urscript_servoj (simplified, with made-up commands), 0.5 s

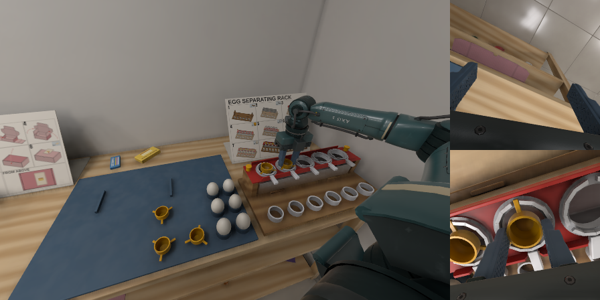R joints 94 84 -96 97 -90 87 32, 397 -487 119, 0 0 -100, -32 -95 0, 40. L joints 46 103 -39 114 101 -94 15, 314 475 207, 0 0 -100, 0 100 0, 110. Torso joints 386. Base. Head -31 35. Camera 105 -44 511, 70 -41 -58, -51 -86 0
right: servoj([1.6339, 1.4689, -1.6836, 1.6990, -1.5718, 1.5217, 0.5536])
right: rq_move(162)
left: servoj([0.8022, 1.7937, -0.6738, 1.9810, 1.7686, -1.6370, 0.2661])
left: rq_move(0)
set_torso([0.386])
set_base([0.000, 0.000, 0.0000])
set_head([-0.5332, 0.6187])

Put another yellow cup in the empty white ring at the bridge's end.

right: servoj([1.6362, 1.4735, -1.6793, 1.6991, -1.5648, 1.5223, 0.5488])
right: rq_move(128)
set_base([0.000, 0.000, 0.0003])
